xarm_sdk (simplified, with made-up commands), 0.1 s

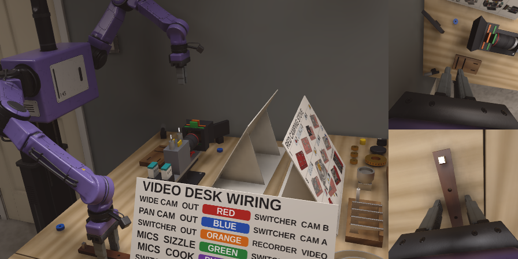R 560 -479 16, 0 0 -100, 1 -100 0, 51. L 500 250 322, 0 0 -100, 1 -100 0, 15. Base. Camera 1199 -1226 755, -38 85 -37, 92 38 -8
right.set_servo_cartesian([560.5, -478.8, 15.5, 180.0, 0.2, 0.4])
right.set_gripper_position(466)
left.set_servo_cartesian([499.9, 249.6, 322.2, -180.0, -0.2, 0.7])
left.set_gripper_position(133)
base.move(0.0, 0.0, 0.0)

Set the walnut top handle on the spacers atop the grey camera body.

right.set_servo_cartesian([560.6, -478.7, 15.6, 179.9, 0.2, 0.4])
right.set_gripper_position(104)
left.set_servo_cartesian([499.9, 249.8, 322.1, -180.0, -0.2, 0.7])
base.move(-0.1, 0.0, 0.0)
